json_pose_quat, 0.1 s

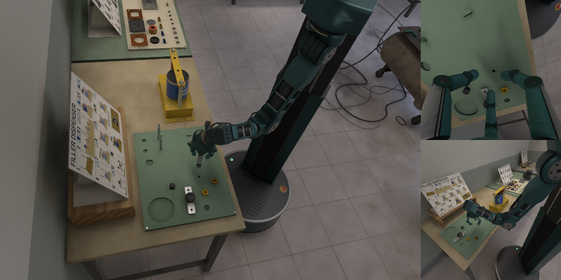R 421 -207 886, -1 -1 -100, 14 99 -1, 46, tips 0 -35 153, 26 15 153, -26 15 153. Base. Camera 1084 73 1974, -56 -22 -80, -51 85 13
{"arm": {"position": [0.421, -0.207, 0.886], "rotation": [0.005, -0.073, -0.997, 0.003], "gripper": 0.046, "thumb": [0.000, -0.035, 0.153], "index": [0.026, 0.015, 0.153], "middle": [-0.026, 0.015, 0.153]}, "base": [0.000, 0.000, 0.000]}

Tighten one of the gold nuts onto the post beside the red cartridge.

{"arm": {"position": [0.457, -0.166, 0.865], "rotation": [0.002, -0.068, -0.998, 0.000], "gripper": 0.035, "thumb": [0.000, -0.032, 0.152], "index": [0.018, 0.010, 0.151], "middle": [-0.018, 0.011, 0.151]}}
